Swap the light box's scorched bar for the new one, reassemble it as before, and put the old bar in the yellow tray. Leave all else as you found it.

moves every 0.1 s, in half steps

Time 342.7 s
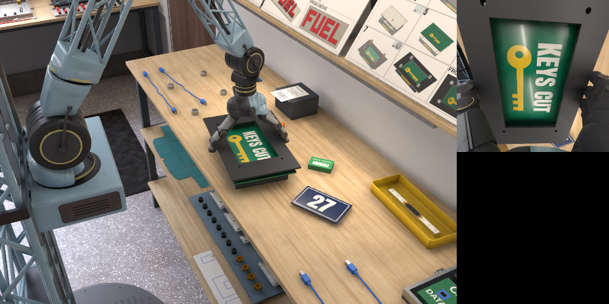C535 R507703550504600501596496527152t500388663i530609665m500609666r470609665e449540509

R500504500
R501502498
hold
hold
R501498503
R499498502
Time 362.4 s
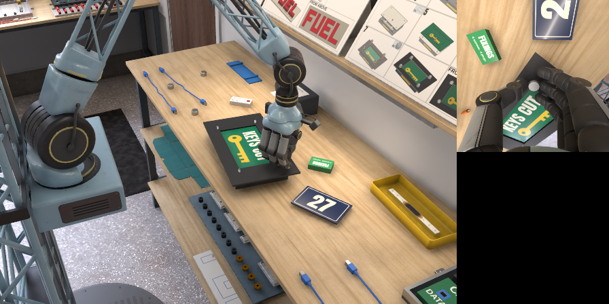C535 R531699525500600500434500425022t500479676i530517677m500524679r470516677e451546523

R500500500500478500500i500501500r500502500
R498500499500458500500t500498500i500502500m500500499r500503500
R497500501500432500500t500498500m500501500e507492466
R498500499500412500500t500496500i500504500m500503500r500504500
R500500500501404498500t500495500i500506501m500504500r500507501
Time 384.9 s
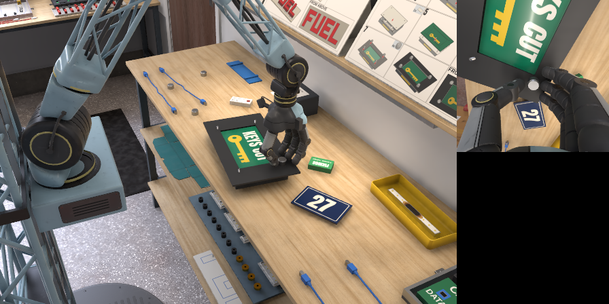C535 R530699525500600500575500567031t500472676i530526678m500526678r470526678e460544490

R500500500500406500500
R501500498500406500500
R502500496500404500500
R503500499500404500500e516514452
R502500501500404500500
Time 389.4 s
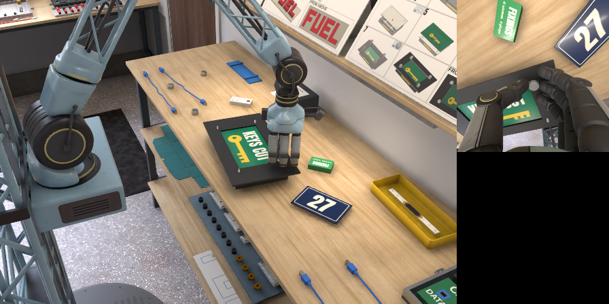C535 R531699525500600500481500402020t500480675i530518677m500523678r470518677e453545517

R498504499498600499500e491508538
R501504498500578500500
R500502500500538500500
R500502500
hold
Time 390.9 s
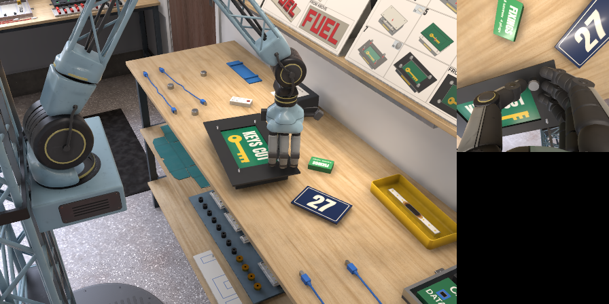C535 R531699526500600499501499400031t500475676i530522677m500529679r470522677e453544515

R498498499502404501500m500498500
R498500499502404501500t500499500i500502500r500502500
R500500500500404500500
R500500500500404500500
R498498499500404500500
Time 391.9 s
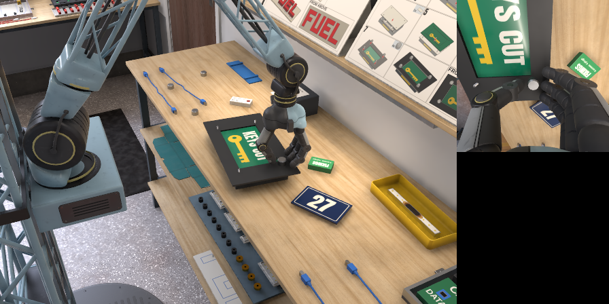C535 R530699525500600499596500526032t500471676i530526678m500527678r470526678e459544495

R501500498500404500500
R501500498500404500500
R498500499502404501500
R501500498502404501500
R502500496500404500500
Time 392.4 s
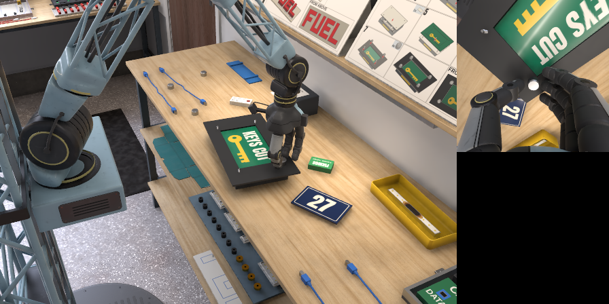C535 R530699525500600500546500589032t500471676i530526678m500527678r470526678e462545485

R501500498500404500500e514512456
R502500501500404500500
R503500499500406500500
R502500501500406500500
R500500500500404500500
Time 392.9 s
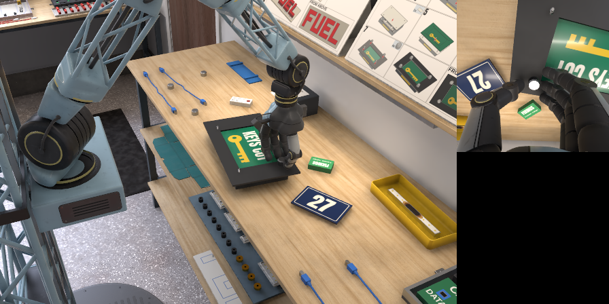C535 R531699525500600500450500586032t500471676i530526678m500527678r470526678e466548474

R501500498500404500500
R502500501500404500500t500501500i500498500m500497499r500498500e518522449
R501500503500404500500t500504500i500496500m500494499r500496500
R502500501500406500500i500496500r500496500
R500500500500434500500t500504500i500496500m500500501r500496500
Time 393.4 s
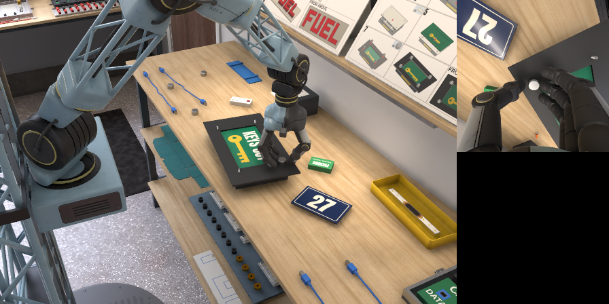C535 R531699525500600499401500513027t500474676i530523678m500524678r470523678e471554461

R500500500500472500500t500504500i500496500m500501500r500496500
Rt500504500i500496500r500496500
Rt500501500i500500499m500497499r500500499
Rt500506498i500498499m500493499r500498499
R500500500500516500500t500510496i500496498m500491498r500496498
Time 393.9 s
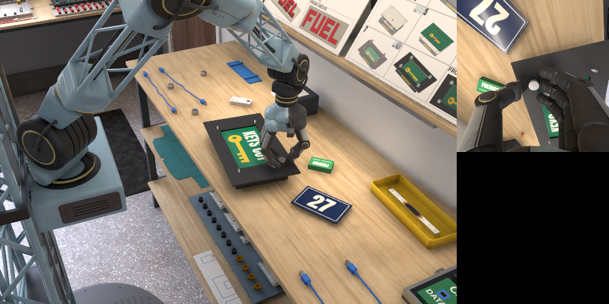C535 R531699525500600499400500501022t500478675i530520677m500524678r470520677e471555459

R500500500500552500500t500511496i500494499m500491498r500494499
R500500500500584500500
R499502502500596500500t500506498i500498500m500491498
R500502500500596500500t500503500r500500501
R498502499500596500500t500499501i500503501m500493499r500503501
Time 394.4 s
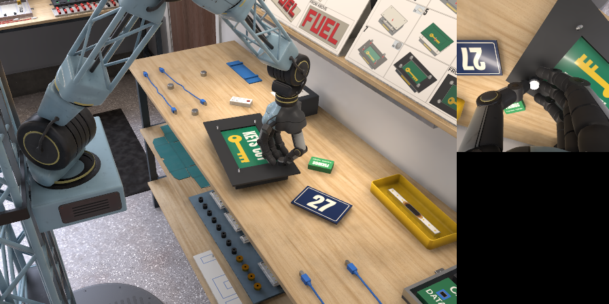C535 R531699525500600500431500573017t500483674i530514676m500523678r470514677e468550469

R498502499500596500500
R498504499500596500500
R498504499500596500500m500495499
R498504499500596500500e489490537
R498504499500596500500
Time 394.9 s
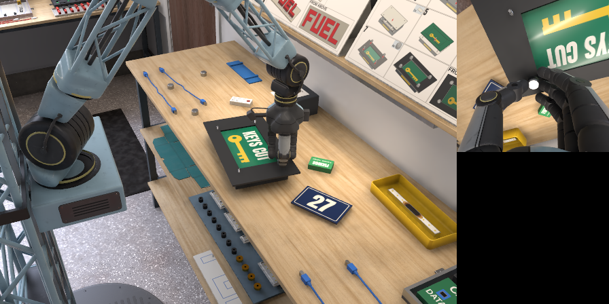C535 R530699525500600500515500599019t500480675i530517677m500522679r470517677e463546481

R498504499500596500500
R497502501499596502500
R497502501499598502500
R499504502500598500500
R499504502500596500500
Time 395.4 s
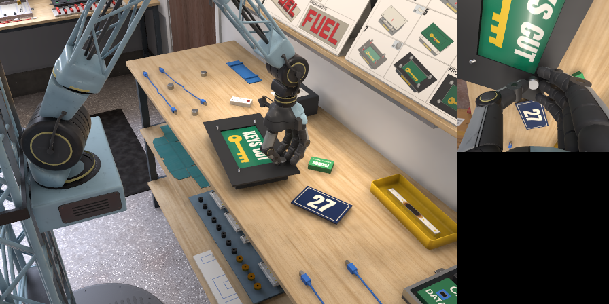C535 R530699525500600500588500548019t500480675i530517677m500522679r470517677e460544491

R499504502500594500500
R499504502500596500500
R499502502500596500500
R501502503499596502500
R501504503499596502500e495502533
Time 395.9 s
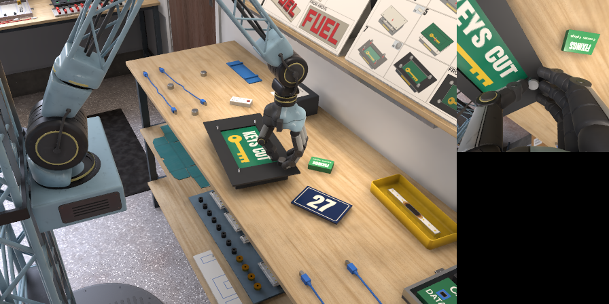C535 R530699525500600500595500469019t500479675i530517677m500522679r470517677e457543502

R502504501500596500500
R500502500500596500500
R500502500500596500500
R500504500498596499500
R500504500497596501500
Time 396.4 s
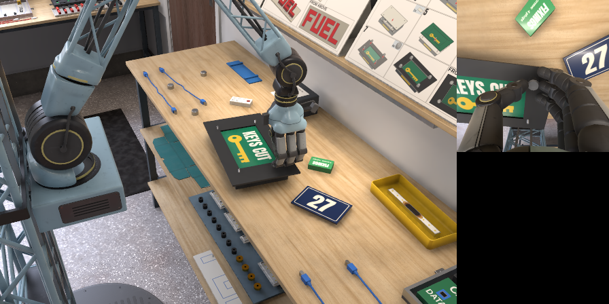C535 R531699526500600500534500406020t500479675i530517677m500522679r470517677e454544511

R502504501499598502500
R500504500500598500500
R498504499500600500500t500503499i500499500m500494498r500499500
R497504501499600502500t500504499
R500504500499574502500t500505499m500493498
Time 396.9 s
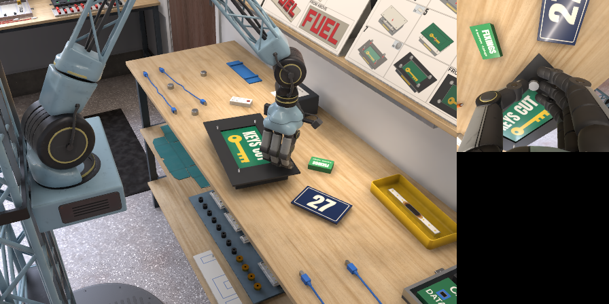C535 R531699525500600500444500417020t500480675i530516677m500523679r470516677e452546522

R499502502500532500500i500499500r500499500
Rt500505498i500498500m500490497r500498500
Ri500499500m500491497
Rt500503499m500492498r500499500
Rt500501500m500496499r500501500
Rt500499500i500501500m500499500
R499504502500500500500m500501500r500502500
Rt500499500i500502500r500502500
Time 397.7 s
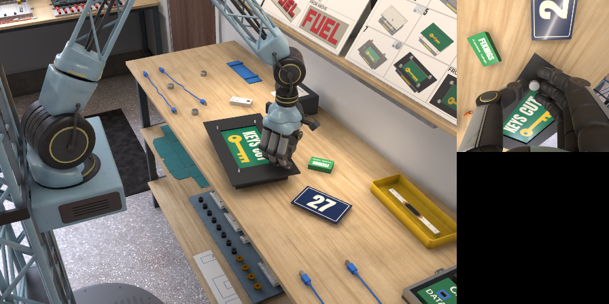C535 R531699525500600500432500427022t500480675i530516677m500525679r470516677e451546524

Rt500498500i500502500m500501500r500502500
Rt500498500i500503500r500502500
Rt500493500i500507500m500504499r500506500
Rt500491501i500510501m500507499r500510501
Rm500505499
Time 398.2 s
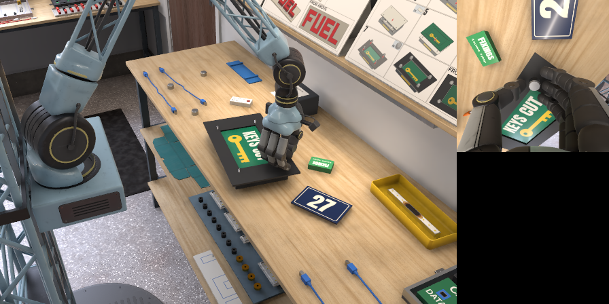C535 R531699526500600500432500426034t500473676i530524677m500530679r470524678e451546524

Ri500506501m500501500
Rm500498499r500503500
Rt500499500i500501500m500497500r500501500
R498484499500494500500t500499500i500501500r500502500
R498460499500486500500m500499500r500501500e481482480
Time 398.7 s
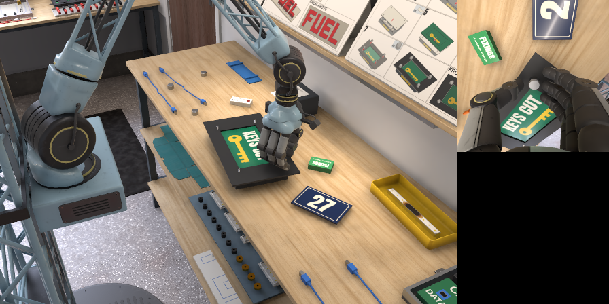C535 R531697525500600500435500424036t500470676i530528678m500529678r470528678e450545523

R494454508500474500500i500501500e475478477
R485468522500464500500e476482484
R469486547500446500500e476486491
R451494570500426500500e474486494
R442498581500414500500e473486496
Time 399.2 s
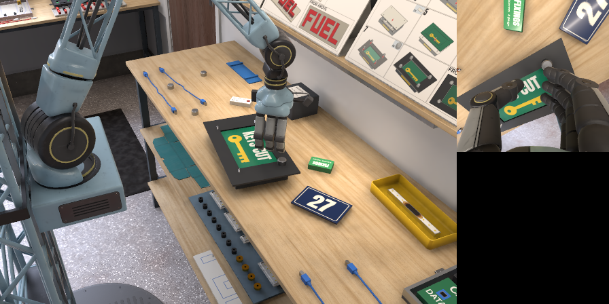C535 R523691537500600500480500402036t500470676i530528678m500528678r470528678e443540519

R437500585500410500500e475488497
R436500587500408500500e479492499
R438500588500408500500e482492500
R438500588500408500500
R438500588500408500500
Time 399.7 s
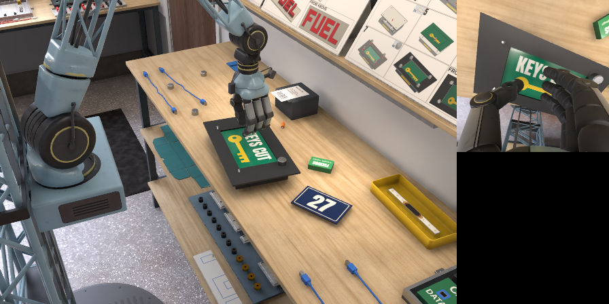C535 R507691558501600499556499417036t500470676i530528678m500528678r470528678e437538519

R438500588501408503500
R439500586501410503500
R439500586502410501500
R436500587502408501500
R436500587502408501500
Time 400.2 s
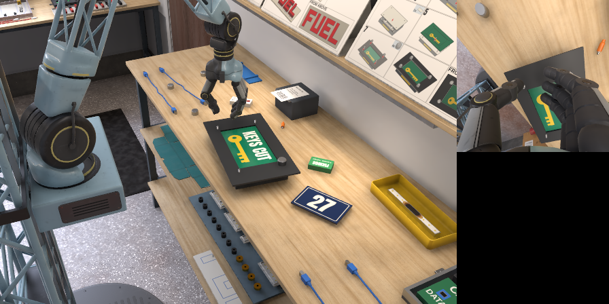C535 R490691582500600499599500490036t500470676i530528678m500528678r470528678e436538523

R439500586502408501500
R439500586500408500500
R439500586500408500500
R438500588501410503500
R439500586501410503500
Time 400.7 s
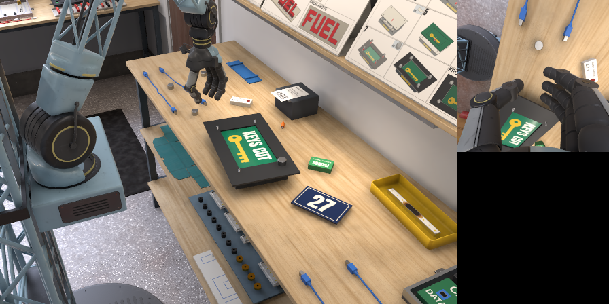C535 R471691608500600499565501576036t500470676i530528678m500528678r470528678e438542530

R445516578502412501500
R454540564502416501500
R469558543502426501500
R486562520502436501500
R496544505502458501500e536528513
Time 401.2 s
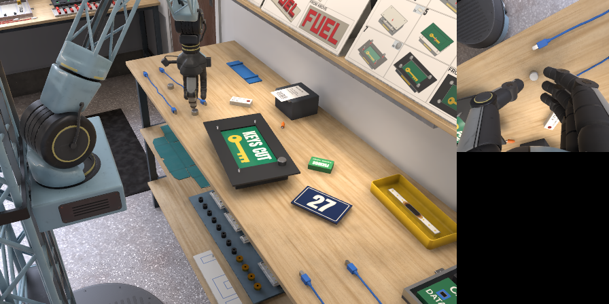C535 R462703621500600499500501600036t500470676i530528678m500528678r470528678e447551540

R500520500502484501500e519512502
Re505502498
hold
Rt500501500
R501512498501500498500i500499500m500499500r500499500
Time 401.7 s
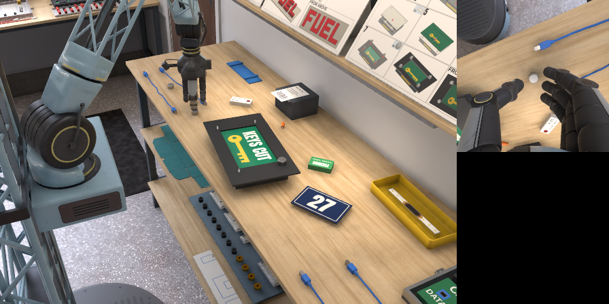C535 R462705621500600500497500600035t500470676i530528678m500528678r470528678e449553540

R498532499
R498542499
R500538500
R501524498
R500510500
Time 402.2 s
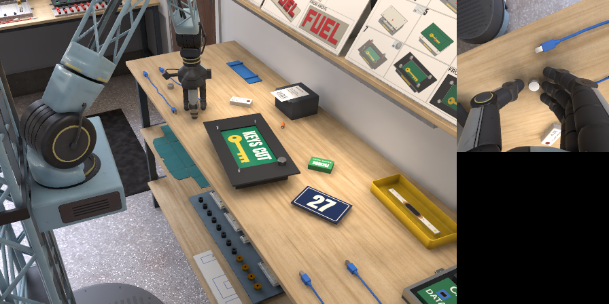C535 R462713621500600500497500600034t500470676i530528678m500528678r470528678e451557545

R500502500
Rt500504500i500496500m500496500r500496500
Rt500505500i500495500m500495500r500495500
Rt500505500i500495500m500495500
Rt500505500i500495500m500495500r500495500
Rt500506500i500495500m500495500r500495500
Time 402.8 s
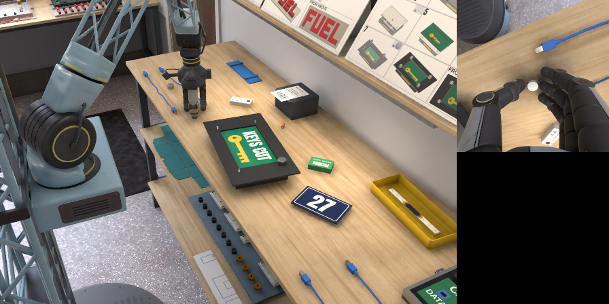C535 R462713620500600499497501600026t500474676i530522678m500523678r470523678e451557545

hold
Rt500503499i500500499m500499500r500500499
Rt500505497i500500499m500498498r500500499
Rt500507497i500499499m500497498r500500499
Rt500506498
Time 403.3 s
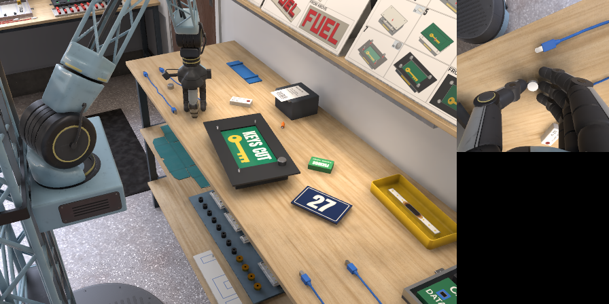C535 R462713620500600500497500600022t500476675i530519677m500522678r470519677e451557545

Ri500498500m500495499r500498500
Rt500505499
hold
hold
R500498500
R500482500500494500500
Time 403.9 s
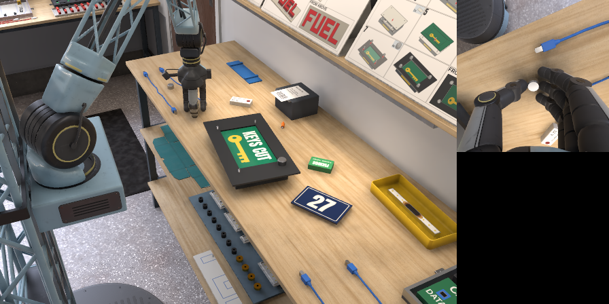C535 R462713621500600500497500600022t500477675i530518677m500522678r470518677e451557545

R500460500500486500500
R501428498500474500500m500493498
R502408492500466500500
R508416475500466500500
R517440450499468502500
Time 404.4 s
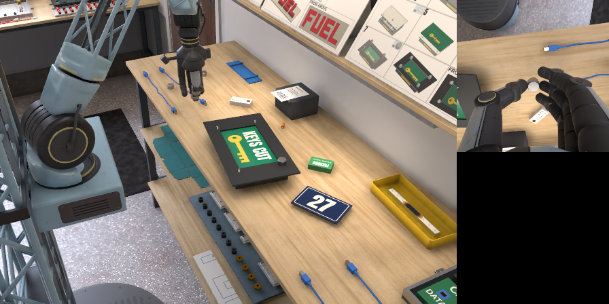C535 R463695618501600500473500596022t500478675i530518677m500523678r470518677e448548533

R528468422499464502500
R536488400500460500500
R538500392498460499500
R537502394497462501500
R535502397499462502500
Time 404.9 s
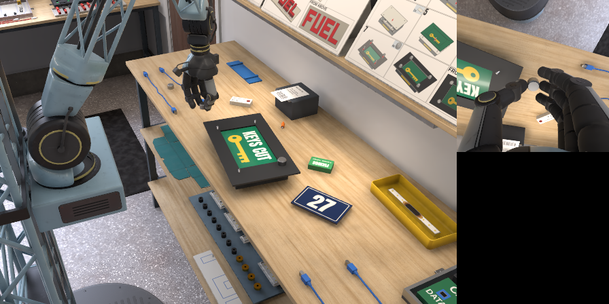C535 R472691593500600500441500581022t500478675i530518677m500523678r470518677e449541513

R535500397500462500500
R536500402498462499500e488484441
R535500404497464501500e485484448
R534500405497466501500
R534500405498464499500
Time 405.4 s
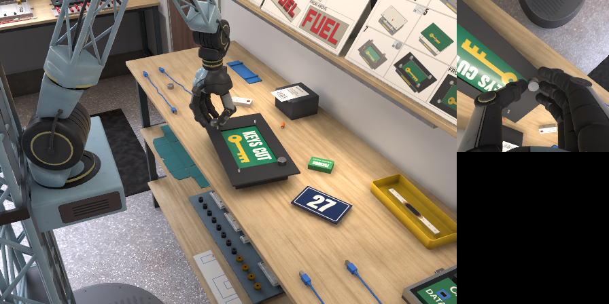C535 R483691564500600500415500553022t500478675i530518677m500522678r470518677e446537496

R532500405498464499500e481488456
R534500405500464500500e477488460
R534500405500464500500
R534500405498464499500
R532500405498464499500
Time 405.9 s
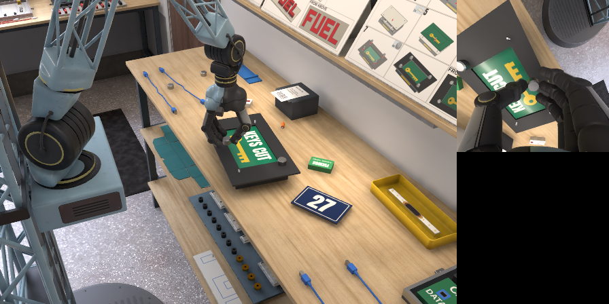C535 R492691538500600500402500520022t500478675i530518677m500522678r470518677e442534483

R532500405498466499500
R531500411498468499500
R526500426498472499500
R518500449498480499500
R509500476
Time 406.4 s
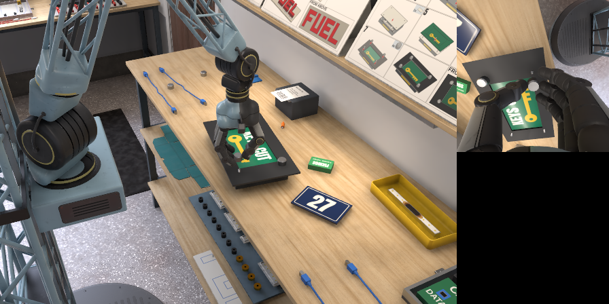C535 R499691519500600500400500496022t500478675i530518677m500522678r470518677e440534471

R503500495500498500500
hold
hold
R502516492i500499500m500492497
R503530484
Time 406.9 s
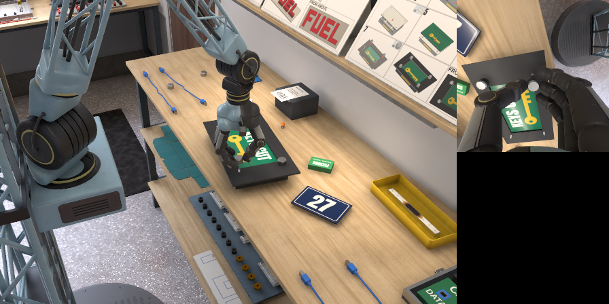C535 R499694518500600500400500495022t500477675i530517677m500522678r470518677e441535470

R504530486
R502520496
R502510501498500499500
R502506501
hold
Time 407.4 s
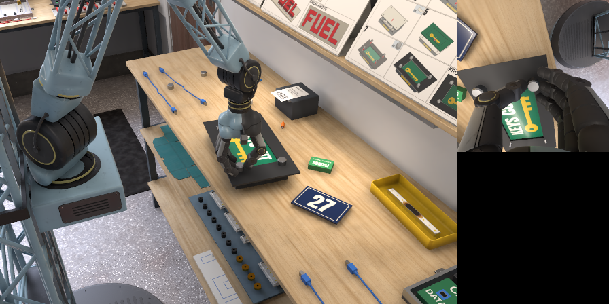C535 R500698517500600500400500496021t500477675i530517677m500522678r470518677e446537470

R497502501
hold
R498500499
R500500496
R502500496
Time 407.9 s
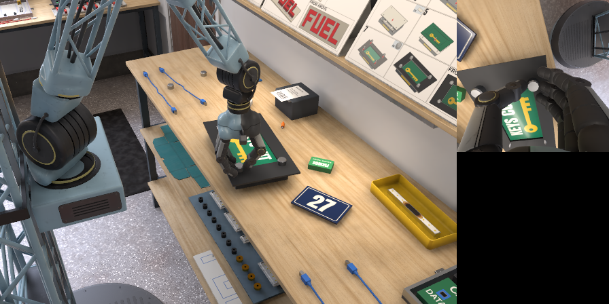C535 R500698516500600500400500496021t500477675i530517677m500522678r470518677e446537470

R504502500
hold
R501502503
R499502502
R498504499
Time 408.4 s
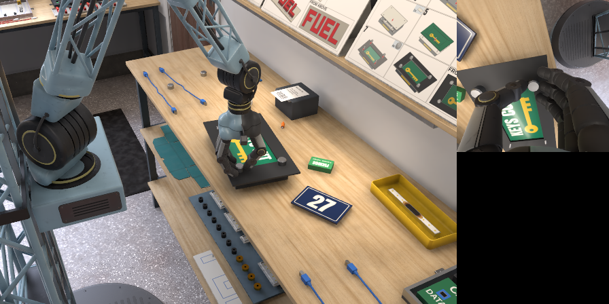C535 R500699517500600500400500496022t500477675i530517677m500522678r470518677e447537470

R498506499
R500504500
hold
hold
R501498498500542500500t500505499m500492498r500499500
R501496498500584500500t500510497i500497499m500489497r500497499
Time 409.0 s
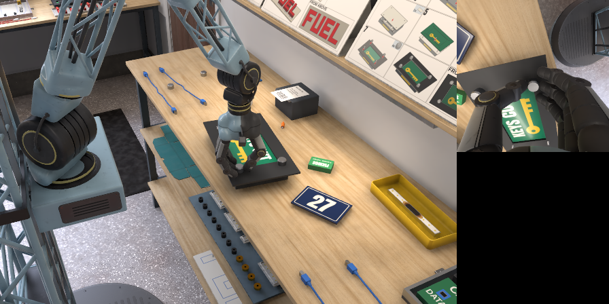C535 R500699516500600500400500499021t500477675i530517677m500522678r470518677e447537472

R501498498500598500500
R501498498500598500500r500497499
R501498498500598500500i500498499m500487496
R498498499500596500500r500498500
R498498499500596500500i500499500
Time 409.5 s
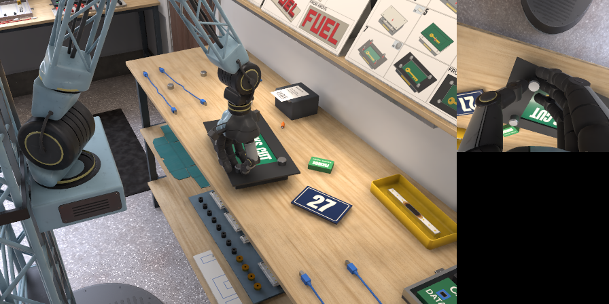C535 R500699516500600500439500579021t500479675i530514676m500523678r470514676e443535481

R500498500500596500500
R500498500500596500500
R500498500500596500500
R500498500500594500500t500507498m500487496
R500498500500594500500r500501500
